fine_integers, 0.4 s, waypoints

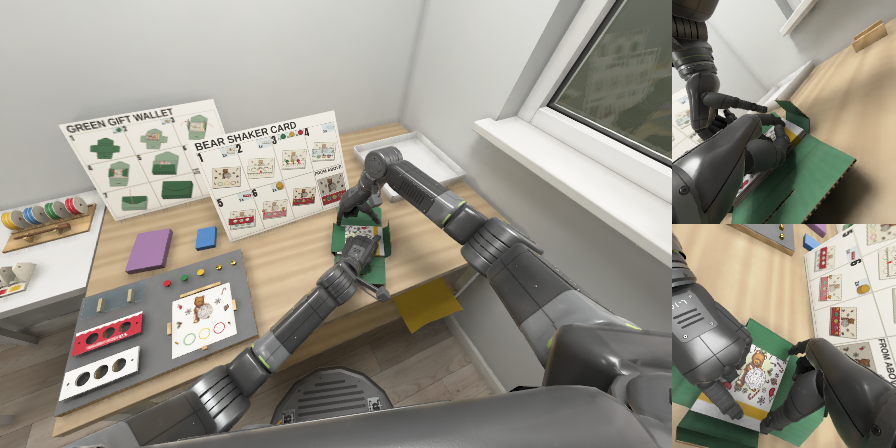R 538 -133 848, -7 -28 -96, 25 92 -29, 74, tips 15 -12 123, 15 111 121, 6 44 74, -10 40 66, -21 39 59. L 452 -148 793, 37 -25 -89, -76 47 -45, 0, tips 33 -79 92, 29 -110 122, 5 -40 64, -10 -37 58, -22 -37 54. Base. Head -7 50. Camera 71 -9 1429, 63 -7 -78, -12 -99 0
53772,-13277,84767,-4118,-30480,4499,7407,1505,-1185,12306,1482,11093,12128,613,4351,7448,-993,4016,6644,-2101,3879,5937,45167,-14843,79328,-13963,25029,-6059,0,3278,-7947,9156,2885,-10975,12160,515,-4010,6361,-993,-3747,5843,-2216,-3742,5445,0,0,0,-1153,8789

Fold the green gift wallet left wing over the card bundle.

53599,-13951,85249,-4132,-30457,4555,7143,1507,-1151,12344,1467,10492,12384,613,4371,7507,-980,4027,6688,-2146,3846,5935,44934,-14641,79627,-13888,25116,-5655,0,3331,-6748,10295,2876,-10783,12183,517,-4012,6352,-1002,-3752,5829,-2204,-3743,5446,-9,-8,-1,-1152,8787
